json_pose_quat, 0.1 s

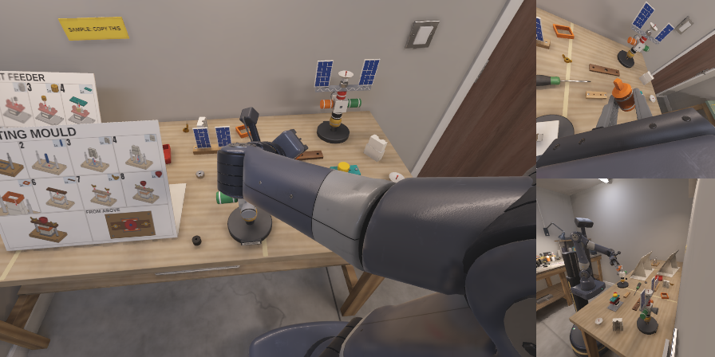R 451 54 1127, 72 -48 -50, 4 -69 72, 29. Base. Head -5 47. Camera 19 147 1510, 68 -6 -73, -9 -100 0
{"arm": {"position": [0.451, 0.054, 1.127], "rotation": [0.354, 0.850, 0.169, 0.353], "gripper": 0.029}, "base": [0.000, 0.000, 0.000], "head": [-0.087, 0.820]}

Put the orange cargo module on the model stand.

{"arm": {"position": [0.441, 0.067, 1.100], "rotation": [0.371, 0.824, 0.305, 0.301], "gripper": 0.000}, "head": [-0.086, 0.820]}
